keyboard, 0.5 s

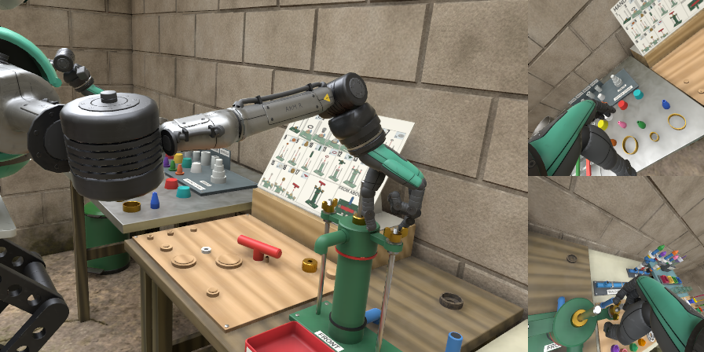R 215 257 664, -1 100 -1, 100 1 -2, 22, tips 15 19 124, 16 69 124, 6 44 74, -10 40 66, -21 39 60. L -440 259 1295, 0 100 0, -81 0 -59, 96, tips 15 12 123, 21 -106 124, 4 -106 125, -12 -107 122, -28 -104 102. Camera 501, 2 27 96, 100 -6 0

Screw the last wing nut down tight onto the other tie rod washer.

R> a33 f1 s18 z3 index 0 3 0 L> d1
